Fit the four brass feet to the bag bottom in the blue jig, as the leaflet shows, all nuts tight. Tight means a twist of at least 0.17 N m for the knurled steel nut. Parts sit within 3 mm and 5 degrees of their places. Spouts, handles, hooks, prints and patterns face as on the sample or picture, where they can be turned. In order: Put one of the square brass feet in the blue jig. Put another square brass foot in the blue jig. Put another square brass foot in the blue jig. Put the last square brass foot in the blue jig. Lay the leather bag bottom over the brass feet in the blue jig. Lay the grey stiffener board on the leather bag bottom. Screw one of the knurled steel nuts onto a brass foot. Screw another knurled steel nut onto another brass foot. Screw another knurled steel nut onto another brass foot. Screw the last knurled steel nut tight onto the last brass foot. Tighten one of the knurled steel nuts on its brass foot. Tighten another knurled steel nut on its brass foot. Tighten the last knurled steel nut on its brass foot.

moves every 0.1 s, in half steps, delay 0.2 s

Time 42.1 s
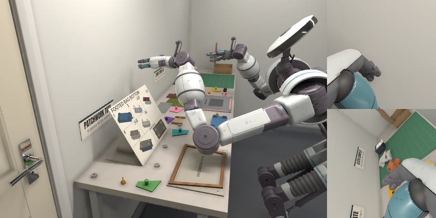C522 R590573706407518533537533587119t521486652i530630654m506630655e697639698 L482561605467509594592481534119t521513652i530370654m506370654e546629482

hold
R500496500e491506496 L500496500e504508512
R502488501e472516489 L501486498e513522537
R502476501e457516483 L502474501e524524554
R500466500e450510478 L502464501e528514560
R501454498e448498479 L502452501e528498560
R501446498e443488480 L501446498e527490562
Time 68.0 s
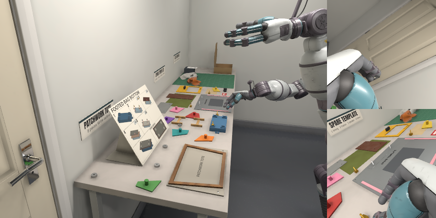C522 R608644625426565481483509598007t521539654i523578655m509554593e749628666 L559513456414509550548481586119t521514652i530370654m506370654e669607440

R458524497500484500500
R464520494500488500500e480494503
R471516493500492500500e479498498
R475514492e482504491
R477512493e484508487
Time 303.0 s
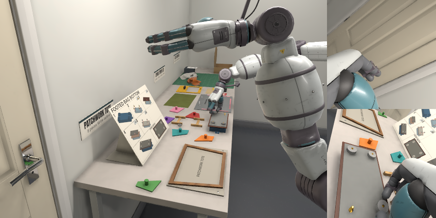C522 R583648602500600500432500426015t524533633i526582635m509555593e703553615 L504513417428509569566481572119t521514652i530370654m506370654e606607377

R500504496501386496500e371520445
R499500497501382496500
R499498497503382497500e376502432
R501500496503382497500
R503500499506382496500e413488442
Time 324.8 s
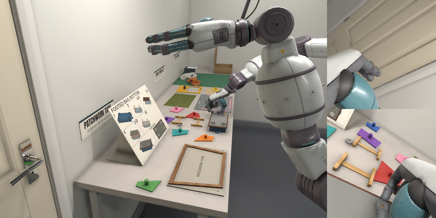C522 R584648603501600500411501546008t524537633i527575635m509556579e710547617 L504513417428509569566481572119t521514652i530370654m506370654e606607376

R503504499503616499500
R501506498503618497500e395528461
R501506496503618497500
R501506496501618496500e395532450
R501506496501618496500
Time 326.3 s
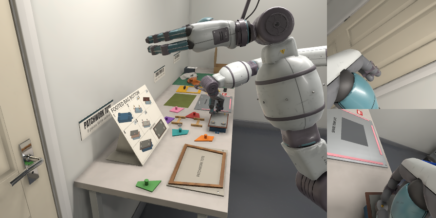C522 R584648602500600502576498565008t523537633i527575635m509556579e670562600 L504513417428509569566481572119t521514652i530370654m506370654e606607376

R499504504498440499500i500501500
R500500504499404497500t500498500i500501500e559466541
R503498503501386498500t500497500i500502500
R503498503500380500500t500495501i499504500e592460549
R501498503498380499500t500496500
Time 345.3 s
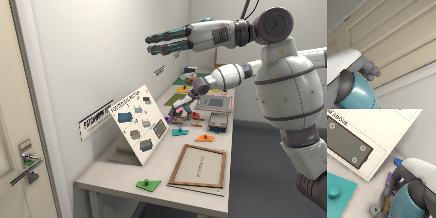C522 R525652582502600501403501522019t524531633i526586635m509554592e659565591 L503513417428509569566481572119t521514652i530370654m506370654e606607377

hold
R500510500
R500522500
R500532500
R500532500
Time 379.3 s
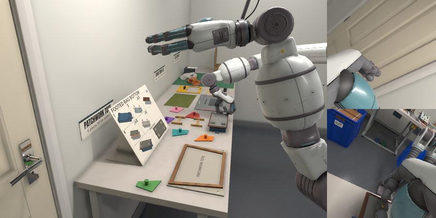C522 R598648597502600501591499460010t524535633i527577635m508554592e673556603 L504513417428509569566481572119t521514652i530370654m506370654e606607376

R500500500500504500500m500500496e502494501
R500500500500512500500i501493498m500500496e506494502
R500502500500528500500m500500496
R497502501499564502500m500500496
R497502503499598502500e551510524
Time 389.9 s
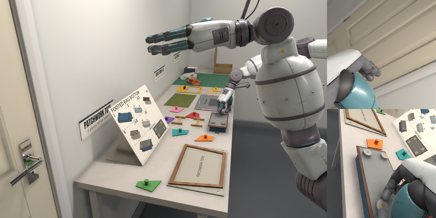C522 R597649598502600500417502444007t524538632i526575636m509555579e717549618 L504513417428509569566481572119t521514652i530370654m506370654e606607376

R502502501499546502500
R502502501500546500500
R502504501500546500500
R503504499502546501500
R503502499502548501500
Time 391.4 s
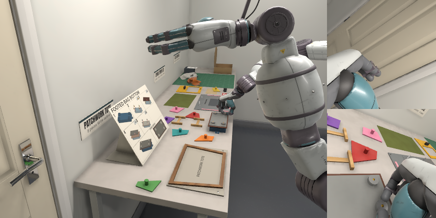C522 R599648599499600499453501588008t524537632i526575636m509555579e714551618 L504513417428509569566481572119t521514652i530370654m506370654e606607377

R500504496501618496500
R499504497502618494500e402536459
R499504497500618494500
R497504497500594496500
R498504499500548496500
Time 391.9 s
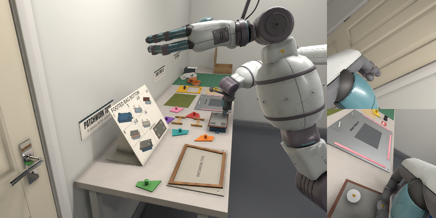C522 R599648598499600501554500584008t523537633i526575636m509555579e689559610 L504513417428509569566481572119t521514652i530370654m506370654e606607377

Rt503506498i501493496
hold
hold
R497502501t501503499i501497498
Rt499500500i500500501
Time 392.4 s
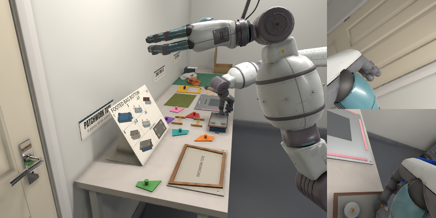C522 R599648598500600501578499563008t524537632i526575635m509555579e682564606 L504513417428509569566481572119t521514652i530370654m506370654e606607376

R497502501500492500500t499499500i500501500
R499502502500476500500
R499502502498440499500t501498500i500501499e529476518
R499500504498404499500i500501500
R501496503500384500500t500494501i499504500e576460536
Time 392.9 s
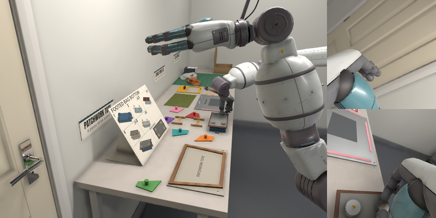C522 R598648598500600501569499572010t523536632i526577636m509555579e682563606 L503513417428509569566481572119t521514652i530370654m506370654e606607377

R503498503500380500500t500496500i499504500
R499496502499380502500t500498500m500500501e604464537
R499500502499380502500t501501500i500502500m500499506
R497498501499382504500t501502501m500498509e609466528
R499498502497386503500m500499509
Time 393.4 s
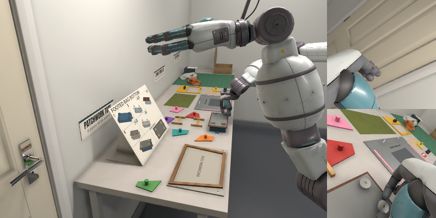C522 R598648599502600501474500597017t523531632i526582636m509555579e701555615 L504513417428509569566481572119t521514652i530370654m506370654e607607376

R500498500497400503500m500500507
R499496502499416504500t500501500m500501505
R497500501497424501500e539482505
R497500501497434501500
R496500499497446501500e510482502
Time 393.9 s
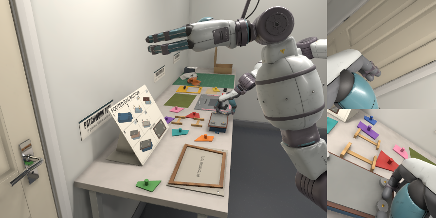C522 R598648598502600501409501540015t524533633i526582636m509554592e722549619 L504513417428509569566481572119t521514652i530370654m506370654e606607376

R498502499497452501500e497480501
R496498499497454501500
R497498501497456501500
R497500501498456499500
R497500501498456499500
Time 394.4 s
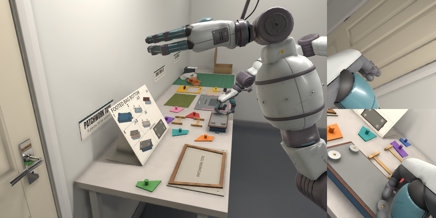C522 R597648598501600501400501494015t524534633i526582636m509555592e724544619 L503513417428509569566481572119t521514652i530370654m506370654e606607376

R498500499500454500500
R500500500500454500500e488526497
R498500499498454499500e489538496
R499500497498452499500
R499502497500440500500
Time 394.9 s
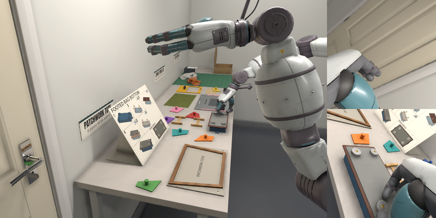C522 R597648598501600500411501455015t524534633i526582636m509555592e721546619 L503513417428510569566481572119t521514652i530370654m506370654e606607376

R501502498500430500500
R499502497500422500500
R499502497501406498500
R499502497501390498500e387524471
R499502497501382496500
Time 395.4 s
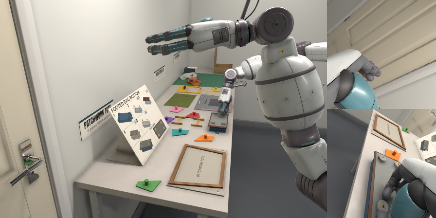C522 R597648597500600500453500412015t524534633i526582636m509555592e712554617 L503513417428510569566481572119t521514652i530370654m506370654e607607376

R499502497501380496500e377506458
R501502496503382497500e386494457
R503500499503390497500
R500496500504428495500
R501502503506470496500
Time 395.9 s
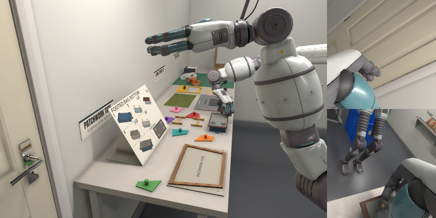C522 R597649597499600499552499415015t524534633i526582636m509555592e685558608 L503513417428510569566481572119t521514652i530370654m506370654e606607377

R500500504
hold
R502500501501500498500
hold
Rt500503500i500496500
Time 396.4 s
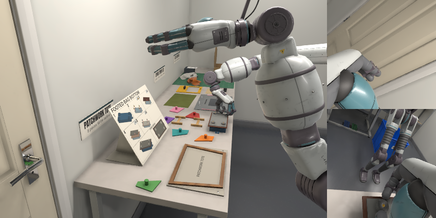C522 R597648597501600500570500428015t524534633i526582636m509555592e677557605 L504513417428509569566481572119t521514652i530370654m506370654e607607376

Rt500505500i500495500
Ri501494500
R500500500t500498500i501494500
R500500500500506500500i500499499
R500500500500514500500t501505497i501494496m500500499e507494505
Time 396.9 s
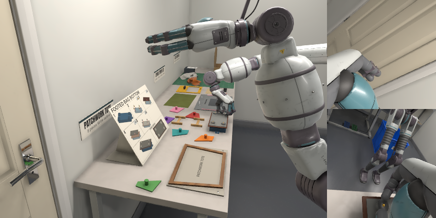C522 R598648597501600500570499429009t524537634i526577636m509555592e677557605 L503513417428509569566481572119t521514652i530370654m506370654e607607376

R499502502500536500500t501514494i502488493m500499496
R497500501500570500500t502519492i503483491
R499500504499596502500m500500496e575500534
R499502504499606502500t502519492i504481490m500500496
R499502504499608502500m500500496
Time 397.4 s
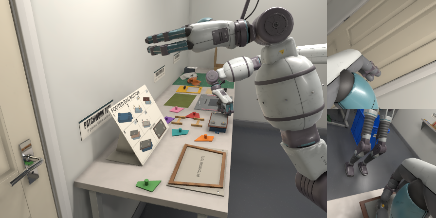C522 R597648597502600501540500408007t524537633i527575635m509554589e682557607 L503513417428509569566481572119t521514652i530370654m506370654e606607376

R500502504499610502500m500500496e610486537
R500502504499606502500m500500496
R502502505499600504500
R503502503499590504500m500501497e583474518
R503504503499576502500
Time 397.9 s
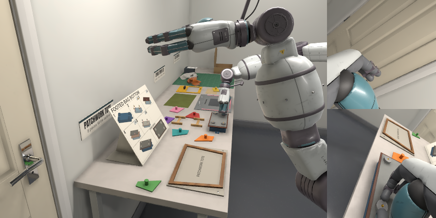C522 R597648598503600501449502414007t525538633i527575635m509554582e707554616 L503513417428509569566481572119t521514652i530370654m506370654e606607376

R502504501499562502500
R502504501501554503500m500501498
R502504501501550503500
R502504501500550500500
R502504501500548500500
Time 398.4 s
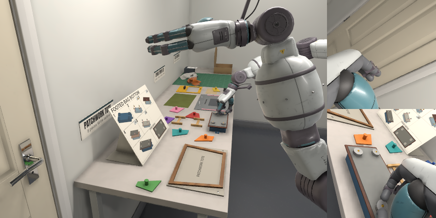C522 R597649598502600500409502459008t524538633i528575635m509556579e721549619 L504513417428509569566481572119t521514652i530370654m506370654e606607376

R502504501500548500500
R503504499500548500500e515512500
R503504499502550501500e518528498
R502504501502556501500e514536497
R504506501502564501500
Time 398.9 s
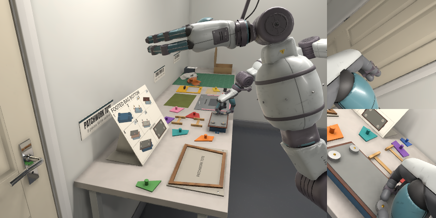C522 R597648598502600499400502501008t522538633i528575636m509556578e725548619 L503513417428509569566481572119t521514652i530370654m506370654e606607376

R504504501502568501500
R502504501502568501500
R502504501502564501500
R504504501502556501500t508519491
R502504501502540501500
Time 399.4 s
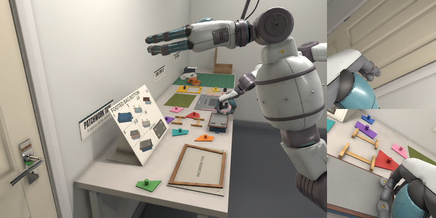C522 R598648598501600500416501554008t519538633i528575636m509556578e725555619 L503513417428509569566481572119t521514652i530370654m506370654e606607376

hold
R500504500501506498500
hold
hold
R499504497500516500500t509520490
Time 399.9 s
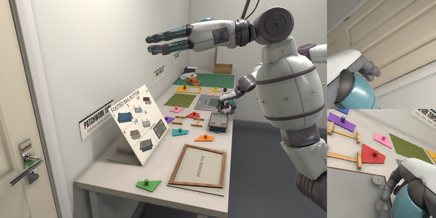C522 R598648599500600500430500572007t520538633i528574635m509556578e721557618 L504513417428509569566481572119t521514652i530370654m506370654e606607377

R499506497500532500500
R499506497501538498500e464510494
R499506497501536498500
R499506497503536499500
R499506497503534499500t511520490i502483491
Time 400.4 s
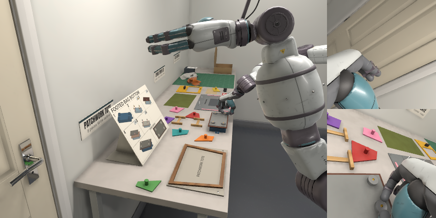C522 R599648599500600500446501584007t519538633i528574635m509556578e717559617 L504513417428509569566481572119t521514652i530370654m506370654e606607377

R499506497501522498500
hold
hold
hold
R499506497500518500500
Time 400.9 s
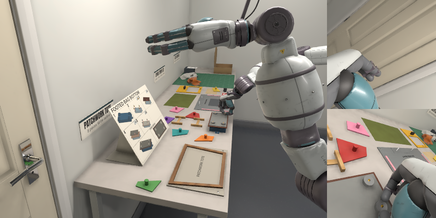C522 R599648599501600500462500592007t519537633i527574635m509556578e712561616 L504513417428509569566481572119t521514652i530370654m506370654e606607377

R499506497500534500500
R497506497500540500500t512520490i503484491
R495506496501536498500
R495506496503522499500
hold
R494506498
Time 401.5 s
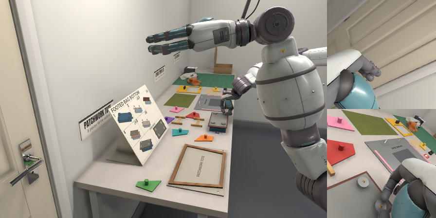C522 R599648599500600500484500599007t520538633i528574635m509556578e707564614 L504513417428509569566481572119t521514652i530370654m506370654e606607377

hold
Rt509516493i501487493
Rt503505498i500495498
Rt500499500i501500500
Ri501501500
hold
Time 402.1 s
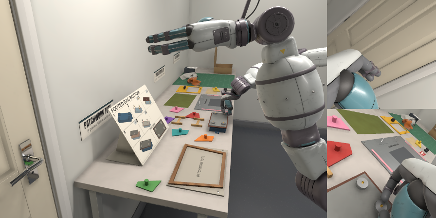C522 R599648599500600501487499599007t519538633i528574635m509556578e706564614 L504513417428509569566481572119t521514652i530370654m506370654e606607376

Rt501498500i500501500
Rt501496500i500503500
Rt502492501i498509500m500499504
Rt503493501i497510500m500498508
Rt503498500i498506500m500498509
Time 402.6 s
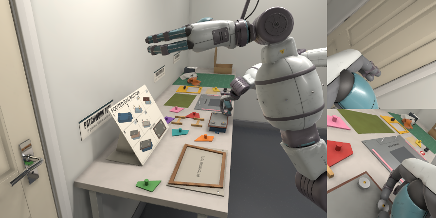C522 R599649598500600501488499599013t520534633i528578635m509556578e705565614 L503513417428509569566481572119t521514652i530370654m506370654e606607376

Ri499502500m500500509
Rt501502500
R500498500t501501500m500501504e497492501
R500484500500496500500m500500502
R500470500500490500500
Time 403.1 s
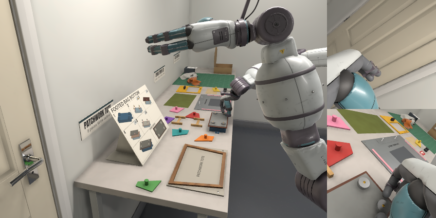C522 R599649599500600501488499599020t523530633i526586635m509554591e705565614 L503513417428509569566481572119t521514652i530370654m506370654e606607376

R499468502498480499500
R497476501498472499500
R490488505500468500500
R481496505500466500500
R471500508500464500500
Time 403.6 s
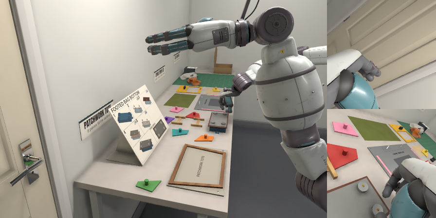C522 R598643599501600500472500596019t524531633i526586635m509554593e709561615 L504513417428509569566481572119t521514652i530370654m506370654e606607376

R463500511499464502500e506488502
R458500514499464502500
R458498514499464502500
R463502511499464502500
R468502509499464502500
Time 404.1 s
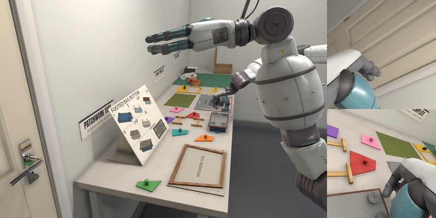C522 R589642601501600501443500582019t524531633i526586635m509554593e711558616 L503513417428509569566481572119t521514652i530370654m506370654e607607376

R480508507499466502500
R490514505499466502500
R495522502499466502500
R497524501499466502500
R500522500497470501500e509494504
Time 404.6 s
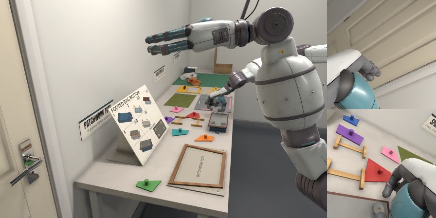C522 R583645603501600501420500560019t524531633i526586635m509554593e712558616 L503513417428509569566481572119t521514652i530370654m506370654e607607376

R500516500497474501500
R500506500500484500500
hold
R499502502
hold
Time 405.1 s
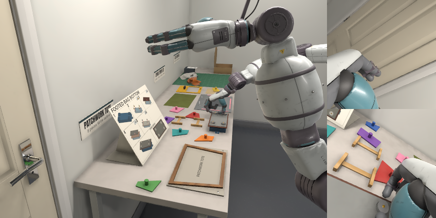C522 R583648603501600500409501541019t524531633i526586635m509554593e714557617 L503513417428509569566481572119t521514652i530370654m506370654e606607377

Rt500502500i500498500
R502502501499500502500t500505500i500495500
hold
Ri500495500
Ri500495500
Rt500502500i501495500
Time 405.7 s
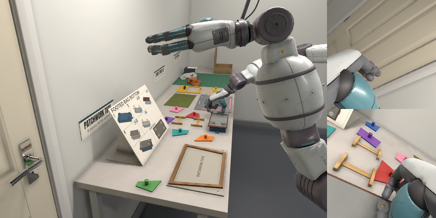C522 R583648603501600500409501541013t525534633i526581635m509554593e714557617 L504513417428509569566481572119t521514652i530370654m506370654e606607376

Rt500503500i501495500
Rt500504500i500499500
Rt500501500i500501500
Rt500506497i501493497m500500499
R500502500500502500500t501513494i503486493m500499496
R500502500500506500500t502518491i504481490
R500502500500514500500m500500496
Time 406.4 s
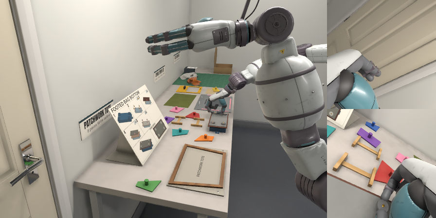C522 R583649603501600500409501541008t525537633i527576635m509554592e714557617 L504513417428509569566481572119t521514652i530370654m506370654e606607376

R499502497500524500500t501519491i500480489m500500496
R500502496500534500500t501520491m500500496
R500504496500546500500t502520491i495482490m500500496
R500504496500554500500e463514490
R501506498501558498500t506520490i497481488m500500496
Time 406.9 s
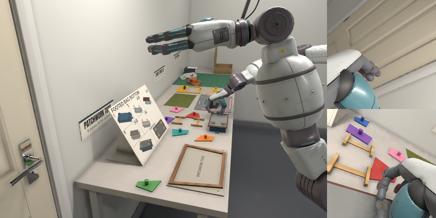C522 R584648603500600499417501556005t524537633i536573635m509554586e713559617 L504513417428509569566481572119t521514652i530370654m506370654e606607377

R504506501501560498500
R504506500501560498500
R504506500503558499500i504481488m500501498
R504506500503538499500
Re483500495
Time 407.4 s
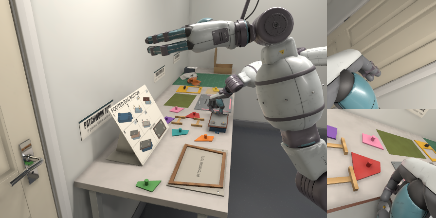C522 R583648603500600499454501589006t522537633i526575636m509554581e703563614 L503513417428510569566481572119t521514652i530370654m506370654e607607376

hold
hold
R504506500499518497500
R504506500499532497500
R503506499501538498500t507520490m500501499
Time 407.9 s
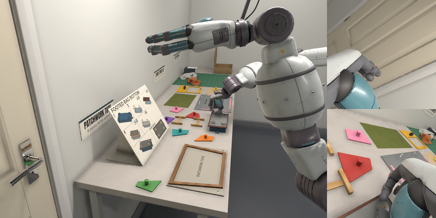C522 R584648603500600500469500595007t522538633i529574636m509555579e699564612 L504513417428509569566481572119t521514652i530370654m506370654e606607376

R504506500501536498500
R504506500500524500500
hold
Rt509520490
hold
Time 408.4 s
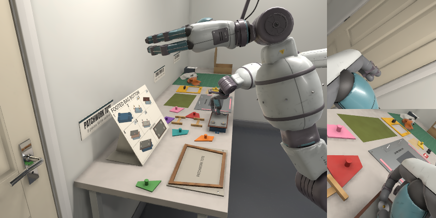C522 R584648603500600500494500600007t521538633i529574636m509556578e693567609 L503513417428510569566481572119t521514652i530370654m506370654e606607376

R503506499501504498500
R503506499501518498500
R503506499498532499500
R503506499498538499500e469510486
R503506499501536498500t510521491
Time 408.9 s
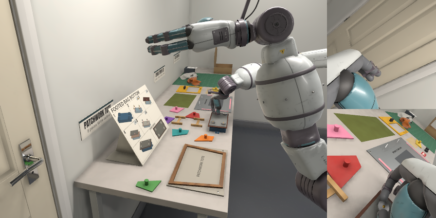C522 R584648603500600501499499600007t522538633i529574636m509556578e691568609 L504513417428509569566481572119t521514652i530370654m506370654e606607376

R503506497501524498500
hold
hold
Rt508516493i500484490
R503506499t503505498i500495497
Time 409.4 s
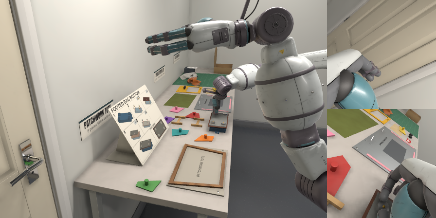C522 R584648603500600500521500598007t521538633i530574636m509556578e686569606 L503513417428509569566481572119t521514652i530370654m506370654e606607377

Rt500499500i501500500
Ri502500500
Rt500499500i501501500
Rt500499500i500502500
Rt500496500i500504500
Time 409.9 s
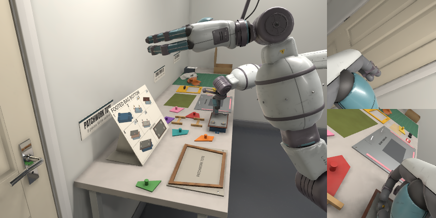C522 R584648603500600500521500598009t522537633i529575636m509556578e686569606 L504513417428509569566481572119t521514652i530370654m506370654e606607376

Rt501492502i499509500m500499504
Rt502491501i498509500m500498508
Rt502497500i497506500m500498509
Rt501502499i497502499m500500508
Rt501503499m500501506
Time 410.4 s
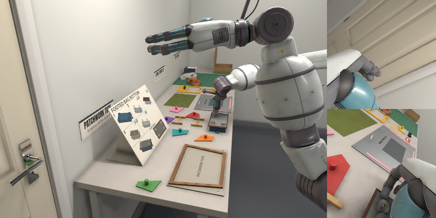C522 R584649603500600500522500598020t522528634i529584636m509554582e686570606 L503513417428509569566481572119t521514652i530370654m506370654e606607376

R500498500m500501504
R500484500500496500500
R500470500500490500500t500501500m500500501
R500468500500480500500m500500501
R500478500500472500500
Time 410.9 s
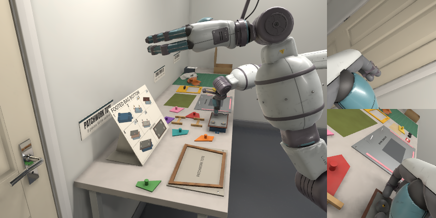C522 R584648603500600500521500598020t524530633i526586635m509554592e686569606 L503513417428509569566481572119t521514652i530370654m506370654e606607376

R498488493500466500500
R494496483500462500500e523484511
R490500470499462502500e518486509
R486498460499460502500e512490507
R486502449500458500500e509496506
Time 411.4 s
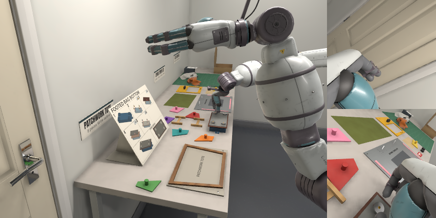C522 R584643601501600500495500600019t524531633i526586635m509554593e692565610 L504513417428509569566481572119t521514652i530370654m506370654e606607376

R481500445500458500500e506496502
R480500441497456501500e504498501
R479500438497456501500e502498501
R482502437499456502500
R479498438499456502500
